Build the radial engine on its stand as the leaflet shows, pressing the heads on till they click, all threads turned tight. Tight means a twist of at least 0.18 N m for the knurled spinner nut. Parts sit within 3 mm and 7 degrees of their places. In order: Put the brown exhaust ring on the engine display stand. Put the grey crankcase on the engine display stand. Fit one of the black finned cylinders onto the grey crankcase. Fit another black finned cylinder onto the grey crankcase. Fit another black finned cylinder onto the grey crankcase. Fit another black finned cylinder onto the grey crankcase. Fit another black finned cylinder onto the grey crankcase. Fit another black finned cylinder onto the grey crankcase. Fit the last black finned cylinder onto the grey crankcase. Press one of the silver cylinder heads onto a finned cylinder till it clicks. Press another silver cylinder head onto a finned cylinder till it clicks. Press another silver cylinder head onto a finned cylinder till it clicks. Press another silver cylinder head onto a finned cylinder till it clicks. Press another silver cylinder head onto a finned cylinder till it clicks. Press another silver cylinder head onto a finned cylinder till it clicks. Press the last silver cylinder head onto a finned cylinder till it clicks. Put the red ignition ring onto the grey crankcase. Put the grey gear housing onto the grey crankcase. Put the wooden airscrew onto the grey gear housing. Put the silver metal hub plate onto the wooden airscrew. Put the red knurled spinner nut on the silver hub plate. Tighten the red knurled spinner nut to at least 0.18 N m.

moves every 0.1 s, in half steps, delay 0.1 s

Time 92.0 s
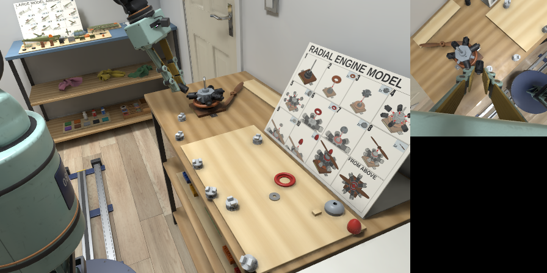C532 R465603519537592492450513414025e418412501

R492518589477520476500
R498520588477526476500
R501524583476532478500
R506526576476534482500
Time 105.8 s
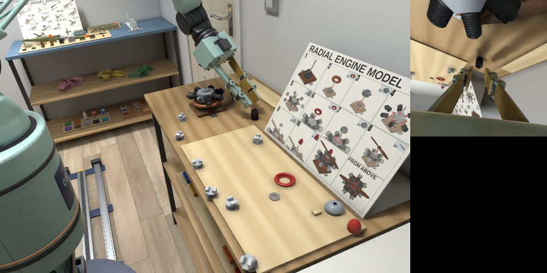C532 R528615500553571453567500574038e457444509

R506498509491516496496
R508498519482532489500
R507500525473542487500
R506498519471546485500
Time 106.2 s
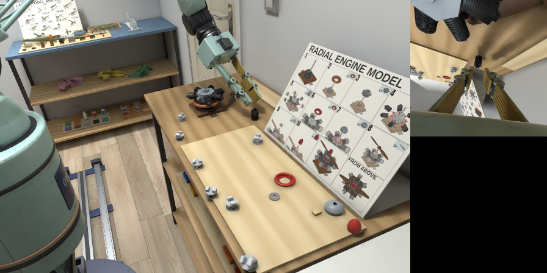C532 R529614503546563437580503560033e459455516

R506500519471546485500
R505500517471546485500
R503500518471544485500
R505504513473540485500
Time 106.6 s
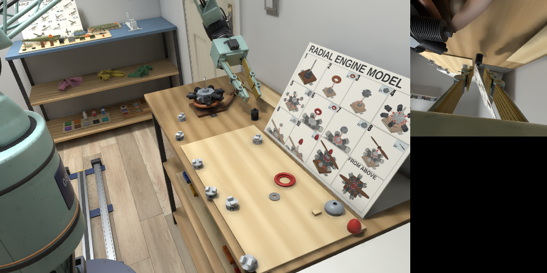C532 R530613507525546414596504529033e466480525

R504512501475532488500
R504518489482524491500
R502514489489512494500
R501506496
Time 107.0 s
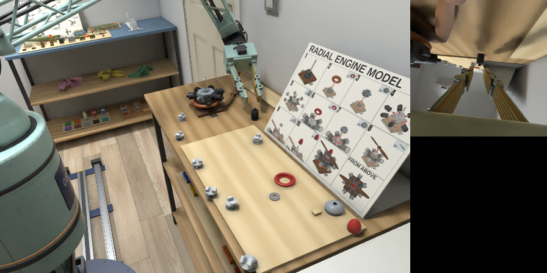C532 R531616507510535407599501511034e472496527

hold
hold
R502512489500502500500
R506524479500504500500
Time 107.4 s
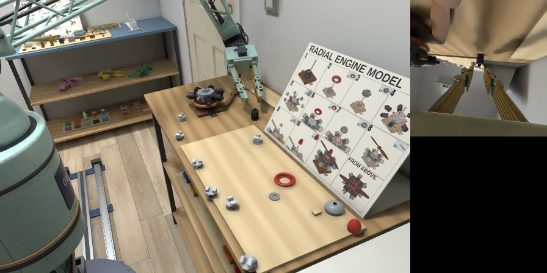C532 R531616507510533406599500511033e473499527

R507530470
R505526471
R502520477
R501516484
